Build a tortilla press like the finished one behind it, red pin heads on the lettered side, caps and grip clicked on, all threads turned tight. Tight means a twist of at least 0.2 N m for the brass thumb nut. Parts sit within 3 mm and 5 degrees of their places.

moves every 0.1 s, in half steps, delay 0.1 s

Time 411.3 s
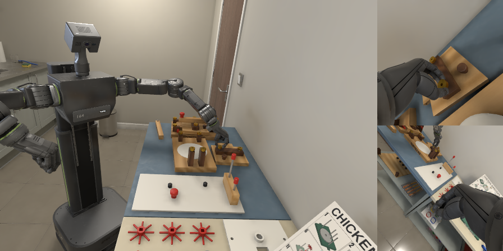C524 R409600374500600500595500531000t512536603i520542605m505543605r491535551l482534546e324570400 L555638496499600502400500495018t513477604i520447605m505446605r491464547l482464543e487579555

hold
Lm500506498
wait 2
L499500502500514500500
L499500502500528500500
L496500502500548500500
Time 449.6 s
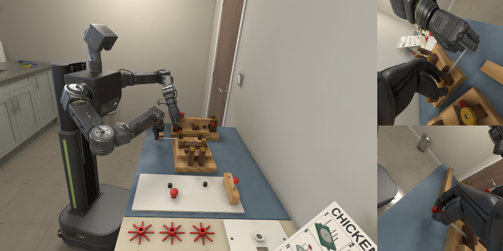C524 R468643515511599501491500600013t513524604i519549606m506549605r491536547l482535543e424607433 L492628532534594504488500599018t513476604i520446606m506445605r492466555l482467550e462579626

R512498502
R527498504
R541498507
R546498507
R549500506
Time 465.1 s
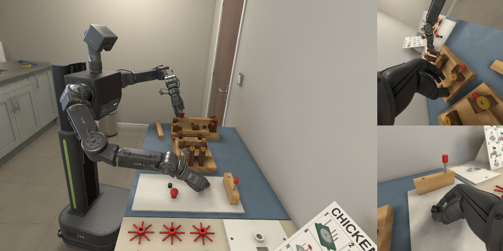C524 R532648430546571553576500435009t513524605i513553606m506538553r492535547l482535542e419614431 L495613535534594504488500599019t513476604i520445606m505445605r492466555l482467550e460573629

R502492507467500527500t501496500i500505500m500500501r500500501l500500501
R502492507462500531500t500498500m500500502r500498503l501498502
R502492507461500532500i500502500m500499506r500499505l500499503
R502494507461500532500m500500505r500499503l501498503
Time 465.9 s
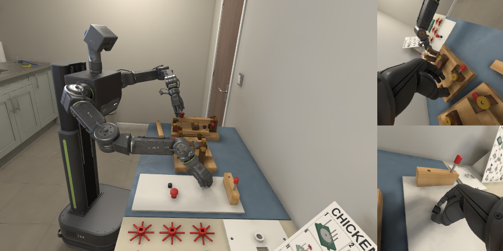C524 R532648431518596522576500435014t513521605i513557606m506537559r492534552l482533548e429605437 L495613535534594504488500599019t513476604i520445606m505445605r492466555l482467550e460573629

Rr500500502
Rm499500502l500500501
Rr500500501
hold
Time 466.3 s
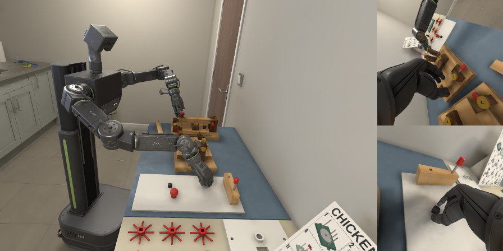C524 R532648431513598516576500435014t513521605i513557606m505537561r492534555l482533550e432604439 L495613535534594504488500599019t513476604i520445606m505445605r492466555l482467550e459573629

R497498503m500500501
Rt500504500i500495500
Rt500506500i500493500
Ri500492500
R497500500t500505500i501492500
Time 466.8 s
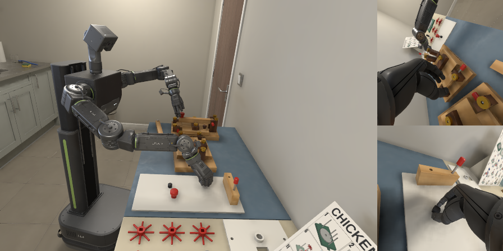C524 R532648431514598516576500435008t513525605i513553606m505537562r492534555l482533550e432604439 L495613535534594504488500599019t513476604i520445606m505445605r492466555l482467550e459573629

Rt500504499i501494498
Rt500508497i501490496m500500499r500500499l501500499
Rt501513495i502487494m500500497r500500497l501500498
hold
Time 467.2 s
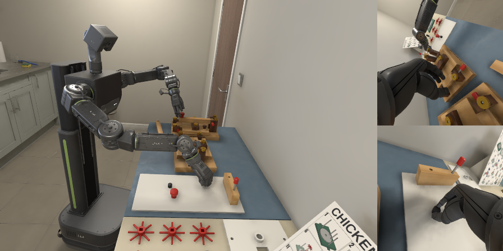C524 R532648431514598516576500435006t513525605i513550606m505537562r492534555l482533550e432604439 L495613535534594504488500599019t513476604i520445606m505445605r492466555l482467550e459573629

Rt501514496i502489496m500500497l501500498
Rt501512496m500500497r500500498l501500498
Rr500500498
Rt502513496m500500497r500500498l500500498
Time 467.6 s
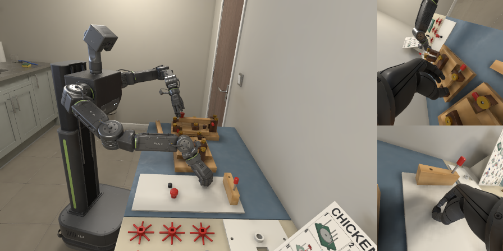C524 R532648431514598516576500435006t513525604i513550605m505537558r492534552l483533547e432604439 L495613535534594504488500599019t513476604i520445606m505445605r492466555l482467550e459573629

hold
Rm500500498r499500498l500500498
Rm500500498r499500498
hold
hold
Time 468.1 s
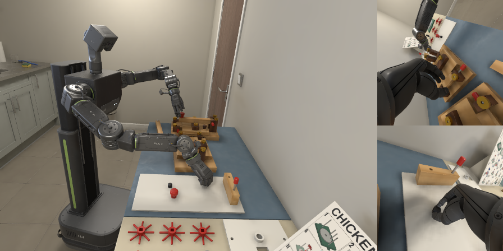C524 R532648431514598516576500435006t513525604i513550605m505537554r491534549l483533545e432604439 L495613535534594504488500599019t513476604i520445606m505445605r492466555l482467550e459573629

R496476502m500501498r500501499l500501499
R496452502
R497420500e505462491
R497400500
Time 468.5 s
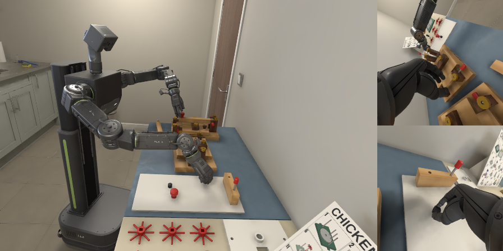C524 R532644431514598516576500435006t513525604i513550605m505538553r492535548l482534544e431603439 L495613535534594504488500599019t513476604i520445606m505445605r492466555l482467550e459573629

R497386500
R497384500r500501499l500501499
R497392500
R496406502
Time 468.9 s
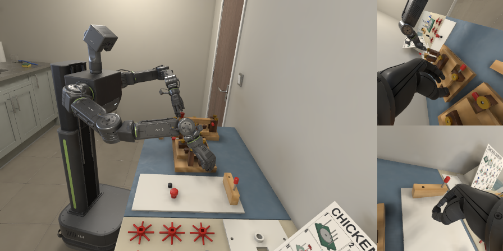C524 R532626431514598516576500435006t513525604i513550605m505538552r492535548l482534543e432595437 L495613535534594504488500599019t513476604i520445606m505445605r492466555l482467550e459573629

R497430503
R497452503
R499474502
R497486500
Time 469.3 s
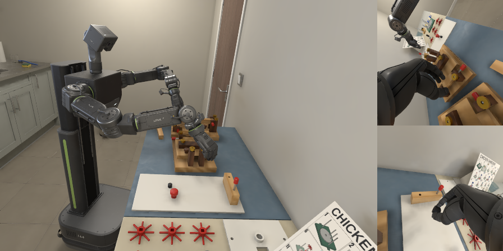C524 R532615431514598516576500435006t513525604i513550605m505538552r492535547l482535543e433589437 L495613535534594504488500599019t513476604i520445606m505445605r492466555l482467550e459573629

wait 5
R497500500
hold
hold
hold
hold
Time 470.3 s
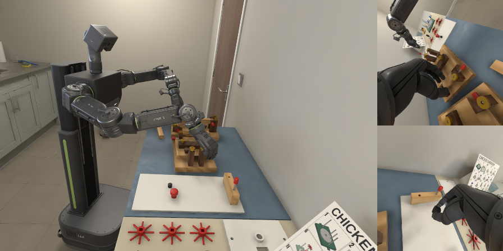C524 R532614431514598516576500435006t513525604i513550605m505538552r492535547l482535543e433589437 L495613535534594504488500599019t513476604i520445606m505445605r492466555l482467550e459573629

B499499505
B498496513
B497493523
B497490533
R496500499 B496487542
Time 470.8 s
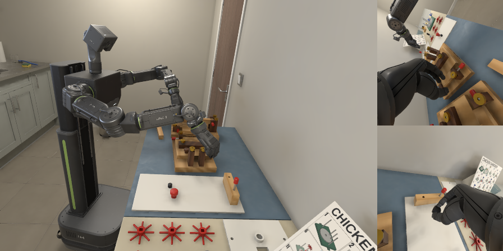C524 R535614435513598516578500438006t513525604i513550605m505538552r492535547l482535543e436589438 L494613539534594505485500599019t513476604i520445606m505445605r492466555l482467550e455573630

B495485551
B493483558
B493480565
B492478571
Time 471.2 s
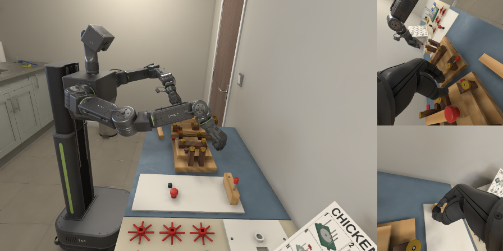C524 R545615454510598518586500450006t513525604i513550605m505538552r492535547l482535543e446589444 L491613551533594510471500596019t513476604i520445606m505445605r492466555l482467550e439573637

B492477577
B492476581
B492475583
B492474584
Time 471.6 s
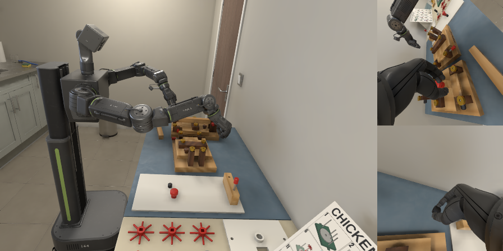C524 R554614486506598520595500469006t513525604i513550605m505538552r492535547l482535543e461589454 L480613568530594517451500587019t513476604i520445606m505445605r492466555l482467550e412573641

B492474585
B492475585
B492476583
B492476579
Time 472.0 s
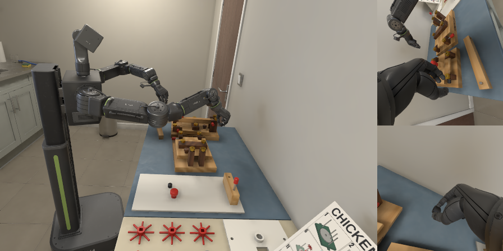C524 R557614523501598521600500494006t513525604i513550605m505538552r492535547l482535543e474589470 L465613585525594523431500573019t513476604i520445606m505445605r492466555l482467550e381573639

B492477575
B492479570
Rt503513496r500501500 B493481563
B494483556
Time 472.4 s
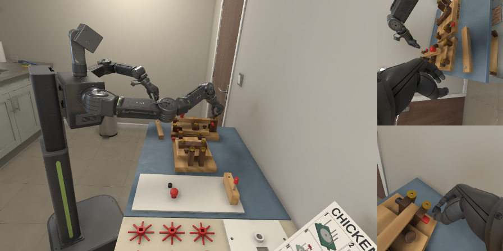C524 R552614556497598521599500516006t513525604i513550605m505538552r492535547l482535543e482589486 L448613597519594528417500556019t513476604i520445606m505445605r492466555l482467550e354573631

B495486548
B496488540
B497491530
B498494521
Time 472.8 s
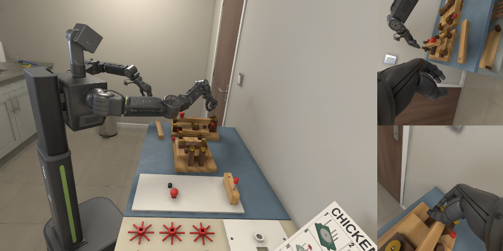C524 R544614577494598520595500530006t515525604i513550605m505538552r492536547l482535543e486589498 L436613602515594531410500543019t513476604i520445606m505445605r492466555l482467550e338573622

B499497511
hold
hold
R498498496500498500500 L501500496t500501500i500501500
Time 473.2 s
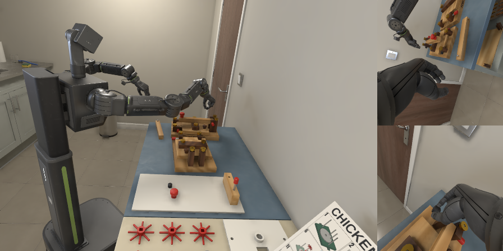C524 R542614583493598520594500534006t515525604i513550605m505538552r492536547l482535543e486589501 L433613604514594531408500539019t513476604i520445606m505445605r492466555l482467550e334573620

R497498485499492502500 L509504479498502499500t500497500i500506500m500505500
R498498470497482500500t500513496 L523510457497506497500
R499498448495468503500 L542518423495510496500t500496500i500506499m500505500
R500498428493454505500 L559524393494514495500t500496500i500506499m500505500
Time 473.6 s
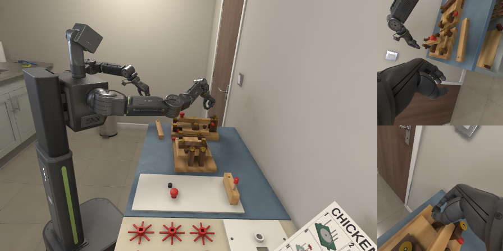C524 R542614581492598519593501537006t515525604i513550605m505538552r492536547l482535543e487589499 L434614601514594530409501540013t513475604i520450606m505449605r492466555l482467550e336573620

R503498412492444506500 L571530372492516494500i500505500m500505500e603512491
R502498403491438505500e516498430 L576532363492518494500t500496500i500504500m500505500e612512483
R500496402491434505500e513484430 L578534360491518492500t500496500i500504500m500505500
R497496402489434507500e511472442 L578536360491518492500t500496500m500504500
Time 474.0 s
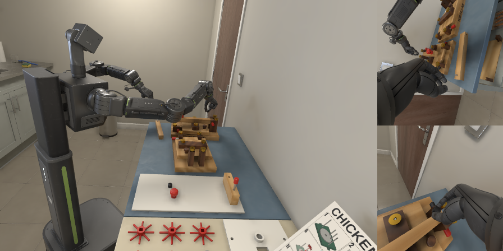C524 R542615568485598511579505561006t514525604i513550605m505538552r492536547l482535543e490590488 L445618583519595526412505548003t513471604i520456605m505454605r492466555l482467550e351575619

R497496402491434508500e508468449 L578536360491518492500t500496500
R497498402491434508500e504470460 L577534359491518492500t499496500
R500498402491434508500e504472473 L577534359491518492500t500496500
R497504402489434507500 L578534360492518491500t501488496i498506498m499506497
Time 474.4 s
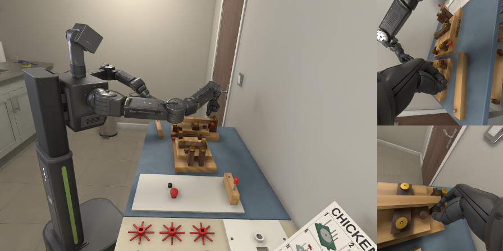C524 R542615552480598499551512585006t514525604i513550605m505538552r492536547l482535543e492586478 L458625559524595519418510556000t513467605i520458605m505458605r492466555l482467550e371579612

R497526402489434507500 L578534360490518490500t504472484i495515493m498514491r500500498l500500498
R496554407489436507500e499460489 L577534362490518490500t503478489i496512495m499511494l501500498e569538448
R497584412491442505500e499476494 L573534366491518492500t501489495i498507497m500505497r500500497l501500498e588570409
R496602422492450504500e500500503 L570536376492516494500t500500499i499502499m499500500l501500498e577570406
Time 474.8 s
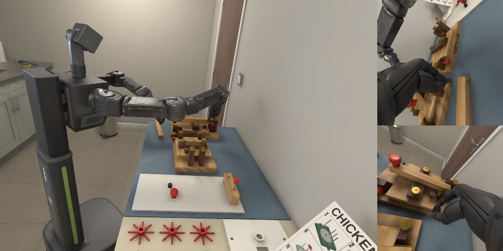C524 R541619536479597485516518597006t514525604i513550605m505538552r492536547l482535543e492581473 L471630536530595511424516563000t513461603i520459605m505461604r492466554l482467548e389586600

R491606438495462503500e502520501 L555544401494512495500t500501500i500501500m500499501r500500498l500500498e558576416
R487596459496474502500e502532501 L539552431495508493500m499499500r500500498l500500498e531578437
R485572477497486500500 L520550462t500498499r500499498l500499499e513568459
R485548490 L507540485
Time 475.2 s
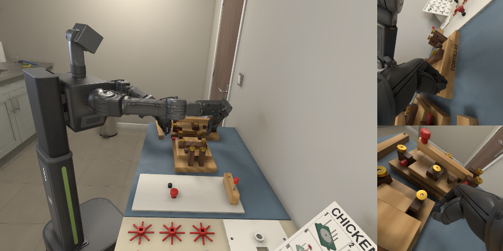C524 R541636525481596477491521597006t514525604i513550605m505538552r492536547l482535543e492582472 L482637518533594505430521568000t513465604i520459605m505460605r492466551l483467546e399597586

R488526496 L501524496
hold
Lr500500501
hold
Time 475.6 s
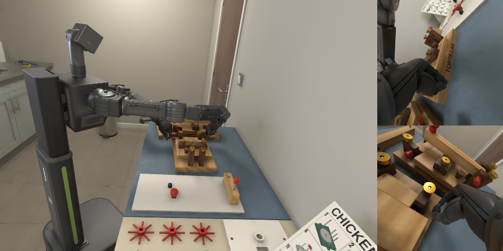C524 R539642523482595476489522597006t514525604i513550605m505538552r492536547l482535543e492584471 L483643516534594504431522569000t512464603i520459605m504459604r492466550l482466546e399603583

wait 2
L496498502
R494496501 L495498503
R495496503
hold
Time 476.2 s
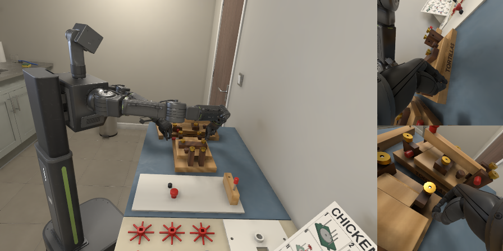C524 R539642523482595476489522597006t514525604i513550605m505538552r492536547l482535543e492584471 L483643516534594504431522569000t512464603i520459605m504459604r492466551l482466546e399603583

R496496502
hold
hold
R491498498 L504498501
R490498497 L514498501m501501500
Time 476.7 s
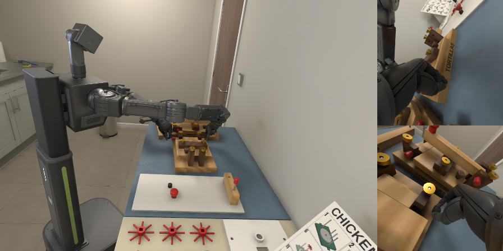C524 R539642524482595476489522597006t514525604i513550605m505538552r492536547l482535543e492584471 L483643516534594504431522569000t512464603i520459605m504459604r492466551l482466546e399603583

R487498497500498500500 L523498503i501500500
R487498497 L526498503
L523498503
R490498497 L517498501500500500500i499500500
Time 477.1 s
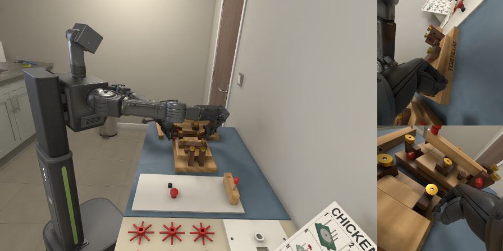C524 R538642524482595476488522597006t514525604i513550605m505538552r492536547l482535543e492584469 L487643517534594504431522569000t513465603i521459605m505460605r492466551l482466546e400602581

L510498500
R493496496 L507498501
hold
R493496499 Li500501499
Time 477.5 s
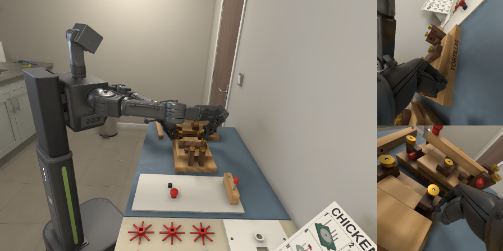C524 R537642523482595476488522597006t514525604i513550605m505538552r492536547l482535543e491584468 L489643517534594504431522569000t513465603i520458605m505460605r492466551l482466546e402602580

Lm499500500
R493498502
hold
R494500501 Lt500498499
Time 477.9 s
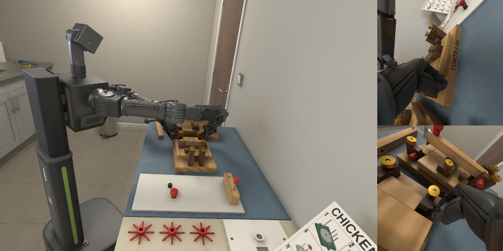C524 R537642523482595476488522597006t514525604i513550605m505538552r492536547l482535543e491584467 L489643517534594504431522569000t512465603i520460605m504460605r492466551l482466546e402602579

hold
R494500498
R495498496
R494496498 Lt500498499
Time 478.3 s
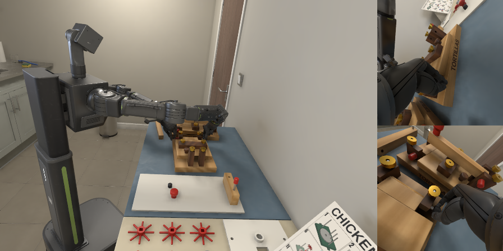C524 R536642523482595476488522597006t514525604i513550605m505538552r492536547l482535543e491584467 L489643517534594504431522569000t512465603i520460605m504460605r492466551l482466546e402602579

R491496498
R490496500
R490498500
R490498500
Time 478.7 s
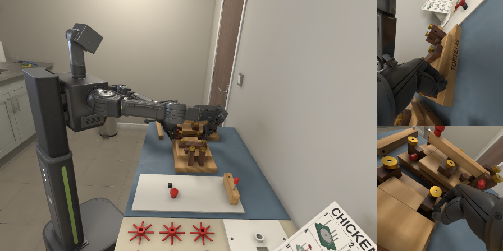C524 R536642523482595476488522597006t514525604i513550605m505538552r492536547l482535543e491584466 L489643517534594504431522569000t512465603i520460605m504460604r492466551l482466546e402602579

R490498500 Lm501500500
R490498500
hold
hold
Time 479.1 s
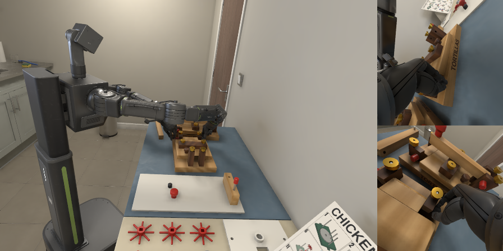C524 R535642523482595476488522597006t514525604i513550605m505538552r492536547l482535543e491584465 L489643517534594504431522569000t512466603i520460605m505460605r492466551l482466546e402602579

R496496499
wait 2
Rt500506498i501494498
R496498499t501500500i500499500
Rt500499500i500501500
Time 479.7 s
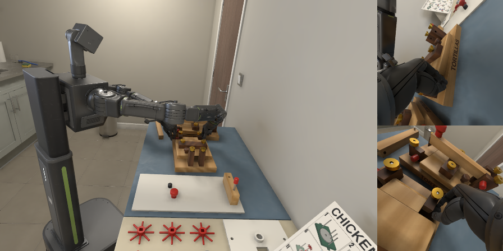C524 R534642523482595476488522597007t513525604i513550605m505538552r492536547l482535543e491584465 L489643517534594504431522569000t512466603i520460605m505460605r492466551l482466546e402602579

Rt500499500i500501500 Lt500498499
R501498498t500498500i500502500
R506498499t500497500i500503500
R511498499
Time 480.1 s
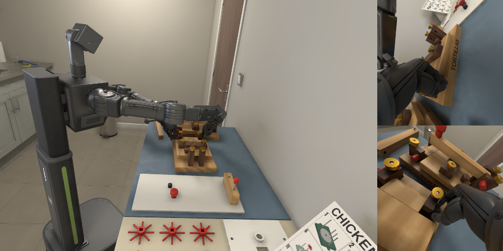C524 R535642523482595476488522597010t513523604i513552606m505538552r492536547l482535543e491584465 L489643517534594504431522569000t512466603i520460605m505460605r492466551l482466546e402602579

R513496500t500499500i500504500m500499504r500498502l500500502
R513496500m500498506r500499503l500499503
R513496500t499501500m500499507r500498506l500498505 Li501499500
R511498499m500500504l500499503
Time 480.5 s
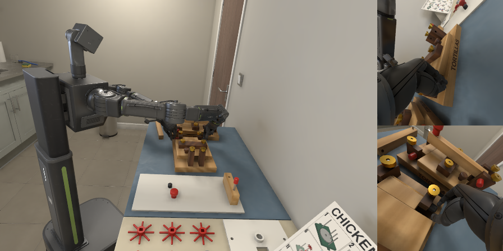C524 R537642523482595476488522597013t513521604i513557606m505537557r492535550l482534545e491584467 L489643517534594504431522569000t512466603i520460605m505460605r492466551l482466546e402602579

R511498499m500501503r500500503l500500503
Rm500500502r500500502
Ri499500499m500500502r500500502
Rl501500501
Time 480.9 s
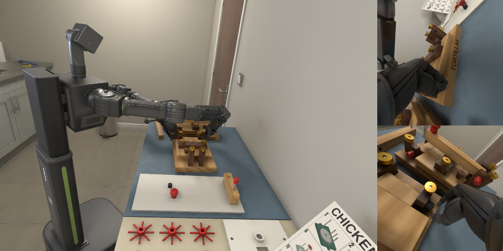C524 R539642523482595476488522597013t513522604i513557606m505537561r492534554l482533549e492585470 L489643517534594504431522569000t513466603i520461605m505460605r492466551l482466546e402602579

Ri499500500m500500501l501499501
Rl500500501
Rl500500501
Rt500504500i500495500
Ri500494500
Rt500504500i501494500
Rt500504500i501494500
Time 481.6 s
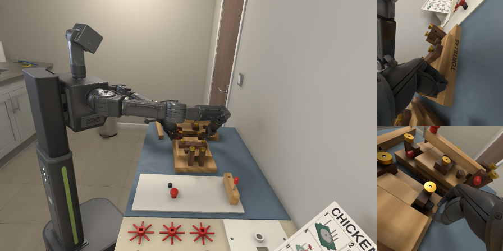C524 R540642523482595476488522597008t513525604i513554606m505537562r492534555l482533550e492585470 L489643517534594504431522569000t513466603i520461605m505460605r492466551l482466546e402602579

Ri501494500
Rt500503500i501494500
Rt500504500i501494499
Rt500504500i501495499
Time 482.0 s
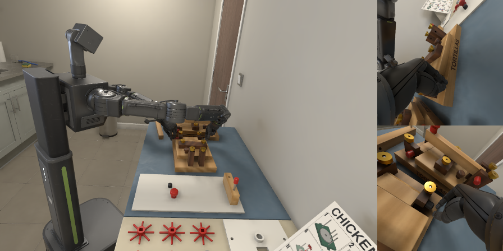C524 R540642523482595476488522597001t513528604i514547606m505537562r492534555l482533550e492585470 L489643517534594504431522569000t513466603i520461605m505460605r492466551l482466546e402602579

Rt500504500
Rt500504500i500499500
Rt500504500
Rt500504500
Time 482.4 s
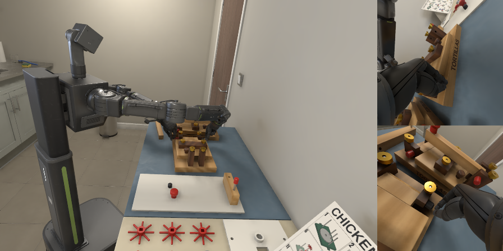C524 R540642523482595476488522597000t513532605i515543605m505537562r492534555l482533550e492585470 L489643517534594504431522569000t513466603i520461605m505460605r492466551l482466546e402602579

Rt500505498i500494498l500500499
Rt501512495i502487495m500500498r500500498l500500498
Rt501505498i501494498m500500497l501500498
R493498499r500500497l501500498
R491498498t501504499m500500497l500500498
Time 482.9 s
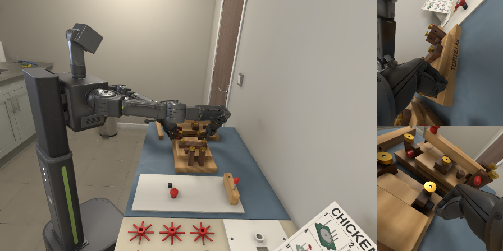C524 R540642523482595476488522597000t512534604i514542605m505537560r492534554l482533549e492585470 L489643517534594504431522569000t513466603i521460605m505460605r492466551l482466546e402602579

R490498497r500500498
R490496497i501496498r500501498l500501499
R488496498 L497498500
R487496500t501504498 L500498500i500499500
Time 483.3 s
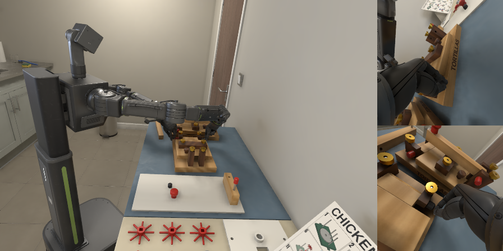C524 R539642523482595476488522597000t512534605i514542605m505537558r492534551l482533547e492585469 L489643517534594504431522569000t513466603i521460605m505460605r492466551l482466546e402602579

R487498500i501496499
R487498500 L502498501
R487498497t501506498i501493498
R486498499t501513495i502486494m500500499 L503498503500500500500
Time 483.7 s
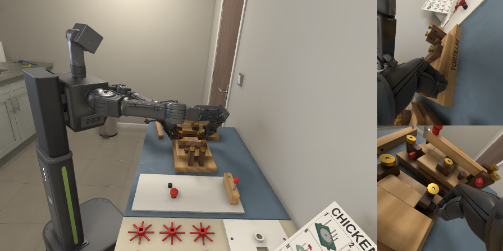C524 R538642523483595476488522597000t512534604i515543605m505537557r492535551l482534546e491584467 L490643517534594504431522569000t513466603i520461605m505462604r492466551l482466546e402602579

R486498499t502518493i503482491m500500498r500501498l500500498 Lm500497501
R484498500m500500497 L505498504
R483498499 Lt500497499
Rm500500498r499501498l500501498 L503500505t500498499m500495503
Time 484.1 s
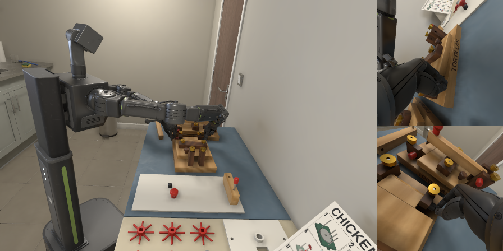C524 R537642522483596476488522597000t511536603i514543605m505537556r492536549l482534545e491584466 L490643516534594504431522569000t513467603i520461605m505464602r492466551l482466546e402601579

R483500499i504481492m500501498 L503500505
hold
R486500499r500500499
Ri504481491 Lm500493504
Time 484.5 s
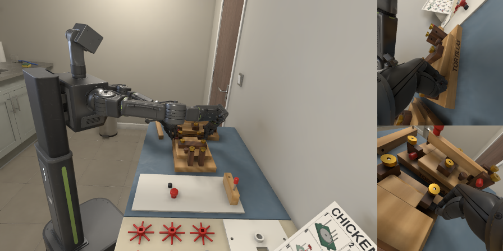C524 R537642522483596476489522597000t510537603i514543605m505538553r491536547l482535543e491584466 L490642516534594504431522569000t513468603i520461604m504466601r492466551l482466546e402601579

hold
Rt504511495i503485493m500500499r500501499l500500499
Rt503502499i502495498m500501498r500501498l500501499
Rt503501500i502496499m500500501r500500501l500500501
